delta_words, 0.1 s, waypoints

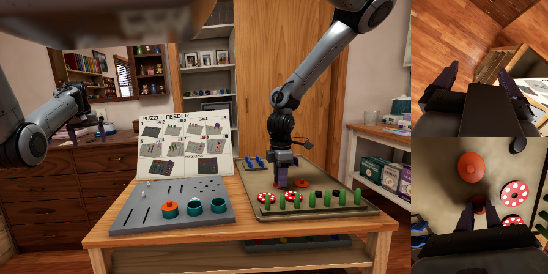R 241 334 648, 0 100 0, 0 0 -100, 28. L -498 167 803, -11 96 28, 93 -1 38, 94. Base. Camera 361, -2 23 97, 100 8 0

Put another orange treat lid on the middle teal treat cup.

R left 1 up 1 tipaway 0 close 21 L up 1 B500500500
